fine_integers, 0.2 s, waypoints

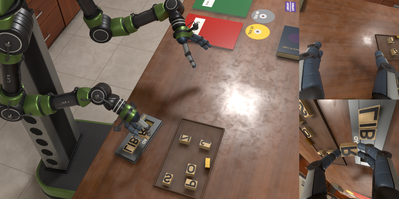R 446 -193 83, 41 0 -91, -86 34 -39, 39, tips 0 -28 145, 12 28 146, -12 27 147. L 620 188 165, 67 -28 -68, -27 -96 13, 126, tips 0 75 145, 12 -74 147, -12 -74 147. Base. Camera 783 -1061 1359, -21 62 -76, 97 22 -9
44613,-19278,8330,-15994,22731,-3471,3856,0,-2818,14495,1151,2769,14646,-1152,2728,14697,61994,18758,16547,26773,-2906,11194,12610,0,7519,14542,1151,-7409,14653,-1151,-7409,14653,0,0,0

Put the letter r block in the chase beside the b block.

42112,-17383,6573,-17832,24751,-1365,2345,0,-2523,14497,1152,2426,14530,-1151,2423,14594,62097,18765,16483,26775,-2906,11186,12610,0,7520,14542,1151,-7410,14652,-1151,-7410,14652,4,0,4
